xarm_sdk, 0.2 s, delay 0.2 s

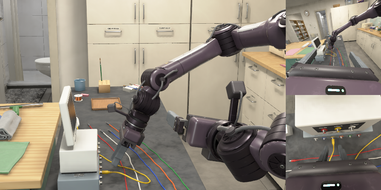R 558 -411 87, 47 -3 -88, -7 -100 0, 32. L 438 62 367, 3 -99 -10, -98 -1 -21, 110. Camera 682 824 641, -16 -95 -27, -99 17 0
right.set_servo_cartesian([557.7, -410.9, 86.7, -179.9, -28.0, -4.3])
right.set_gripper_position(250)
left.set_servo_cartesian([438.1, 61.9, 367.0, -115.0, -76.4, -154.1])
left.set_gripper_position(850)

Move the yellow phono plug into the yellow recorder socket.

right.set_servo_cartesian([519.0, -408.2, 131.7, -179.8, -31.3, -3.9])
right.set_gripper_position(544)
left.set_servo_cartesian([437.8, 62.0, 367.0, -115.2, -76.4, -153.7])
